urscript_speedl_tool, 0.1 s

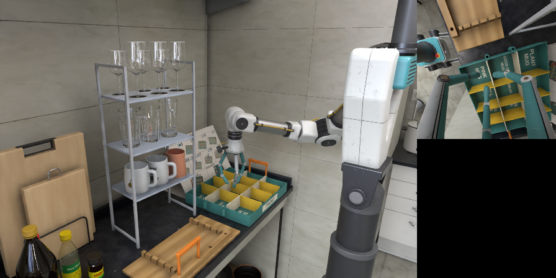R 109 584 1203, -1 100 1, -13 -1 99, 36, tips 0 -24 200, 21 12 199, -21 12 200. Base. Camera 746, 0 31 95, 100 -1 0

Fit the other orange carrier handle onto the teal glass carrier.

speedl(in_tool([0.148, -0.182, 0.005, -0.03, -0.01, -0.46]), a=5)
rq_move(203)
set_thumb([0.000, 0.000, 0.000])
set_index([0.000, 0.000, 0.000])
set_middle([0.000, 0.000, 0.000])
set_base([0.000, 0.000, 0.00])
